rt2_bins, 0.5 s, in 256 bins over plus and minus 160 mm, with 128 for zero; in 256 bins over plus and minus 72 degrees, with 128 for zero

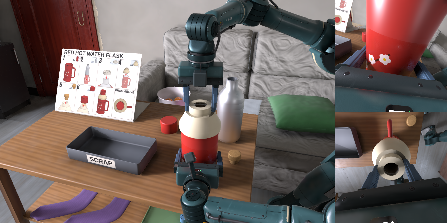R 527 -29 258, 0 0 -100, -98 19 0, 60. L 525 -32 91, -18 -98 -5, -98 18 0, 105. Base. Camera 620 603 596, -1 -88 -48, -100 3 -4

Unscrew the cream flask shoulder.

0 127 129 128 128 128 230 140 128 128 128 128 128 128 34 128 128 128
